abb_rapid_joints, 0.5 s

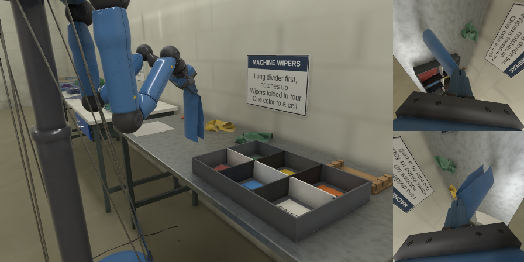R joints -28 -4 135 -1 -87 -66, 463 -14 321, 63 32 -71, -76 6 -65, 3. L joints -7 -6 140 20 -93 -87, 459 95 334, 58 -41 -70, 76 -5 65, 2. Torso joints 816. Base. Camera -181 -1093 512, 49 82 -29, 85 -53 -5
T_ROB_R: MoveAbsJ [-28.2,-3.6,135.5,-1.0,-86.9,-65.7], vmax, fine, tool0;
T_ROB_R: g_MoveTo 2.8;
T_ROB_L: MoveAbsJ [-6.6,-5.9,140.5,19.9,-92.9,-86.7], vmax, fine, tool0;
T_ROB_L: g_MoveTo 2.3;
Set_torso [815.6];
Set_base [0.0,0.0,0.0];

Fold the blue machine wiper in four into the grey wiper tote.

T_ROB_R: MoveAbsJ [-32.7,-2.2,139.2,-12.0,-95.2,-66.6], vmax, fine, tool0;
T_ROB_R: g_MoveTo 1.2;
T_ROB_L: MoveAbsJ [-5.7,-8.0,140.5,26.3,-88.8,-85.9], vmax, fine, tool0;
T_ROB_L: g_MoveTo 0.0;
Set_base [0.0,-0.1,0.0];
